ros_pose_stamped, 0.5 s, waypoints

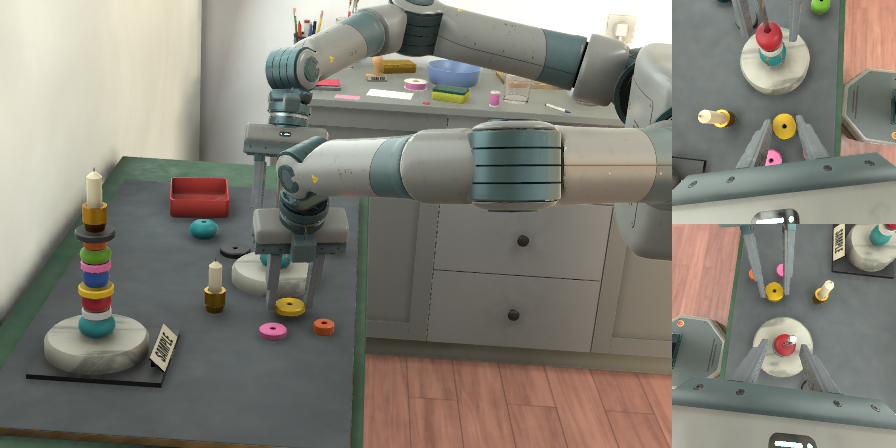R 681 101 94, 0 39 -92, 100 -1 0, 59. L 643 240 41, 11 -38 -92, -96 -27 0, 45. Camera 487 1752 743, 6 -93 -36, -99 -8 6
right_pose: {position: {x: 0.6809, y: 0.1013, z: 0.0936}, orientation: {x: -0.695, y: -0.690, z: -0.141, w: 0.141}}
right_gripper: {position: 0.0593}
left_pose: {position: {x: 0.6429, y: 0.2398, z: 0.0413}, orientation: {x: 0.782, y: -0.590, z: 0.159, w: 0.121}}
left_gripper: {position: 0.0448}

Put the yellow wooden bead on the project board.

right_pose: {position: {x: 0.6812, y: 0.1094, z: 0.0935}, orientation: {x: -0.695, y: -0.690, z: -0.143, w: 0.141}}
left_pose: {position: {x: 0.6426, y: 0.2398, z: 0.0319}, orientation: {x: 0.782, y: -0.590, z: 0.159, w: 0.119}}
left_gripper: {position: 0.0389}
